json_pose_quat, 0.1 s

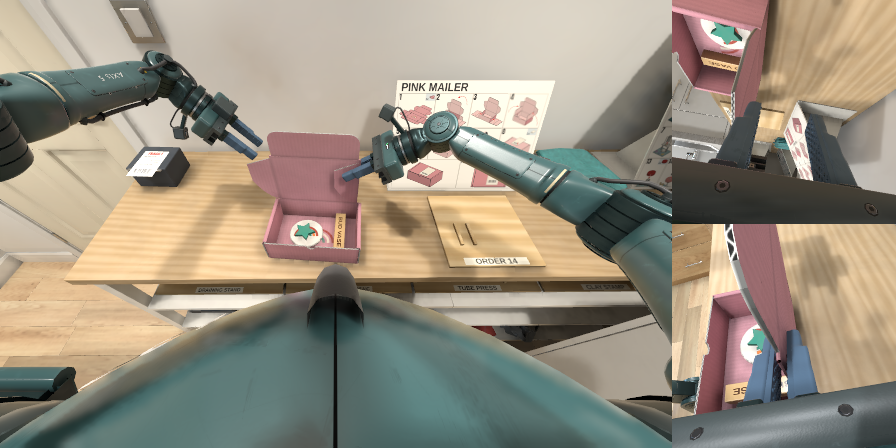R 539 -29 991, 4 85 -53, 100 -5 1, 7. L 603 195 1017, -5 -67 -74, 100 -7 0, 40. Base. Head 0 53. Camera 104 0 1371, 60 0 -80, 0 -100 0
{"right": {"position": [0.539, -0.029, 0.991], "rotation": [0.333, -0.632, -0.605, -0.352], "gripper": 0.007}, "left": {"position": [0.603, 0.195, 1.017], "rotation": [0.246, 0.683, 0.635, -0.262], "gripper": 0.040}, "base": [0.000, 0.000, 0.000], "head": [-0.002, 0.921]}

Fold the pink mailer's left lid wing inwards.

{"right": {"position": [0.540, -0.030, 0.990], "rotation": [0.332, -0.632, -0.605, -0.352], "gripper": 0.000}, "left": {"position": [0.592, 0.190, 0.992], "rotation": [0.242, 0.685, 0.637, -0.259]}, "head": [-0.003, 0.920]}
